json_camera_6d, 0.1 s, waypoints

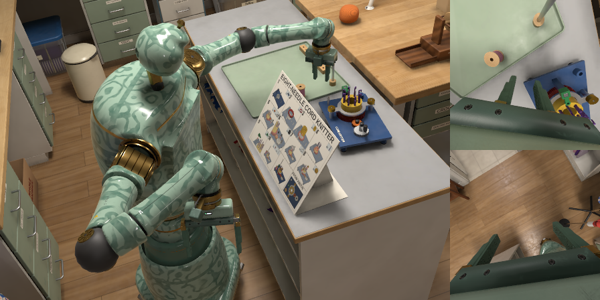R -27 239 1164, 11 94 31, -99 9 7, 110. L 375 -286 1883, 13 73 68, 88 23 -42, 36. Base. Camera 1241, -12 -73 -68
{"right": {"position": [-0.027, 0.239, 1.164], "rotation": [-0.034, 0.315, -0.948, -0.994, 0.089, 0.065], "gripper": 0.110}, "left": {"position": [0.375, -0.286, 1.883], "rotation": [0.458, -0.649, 0.608, 0.879, 0.231, -0.417], "gripper": 0.036}, "base": [0.000, 0.000, 0.000]}

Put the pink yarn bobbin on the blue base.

{"right": {"position": [-0.026, 0.238, 1.164], "rotation": [-0.034, 0.315, -0.949, -0.994, 0.089, 0.065], "gripper": 0.110}, "left": {"position": [0.357, -0.289, 1.899], "rotation": [0.610, -0.591, 0.528, 0.783, 0.345, -0.518], "gripper": 0.052}, "base": [0.000, 0.000, 0.000]}
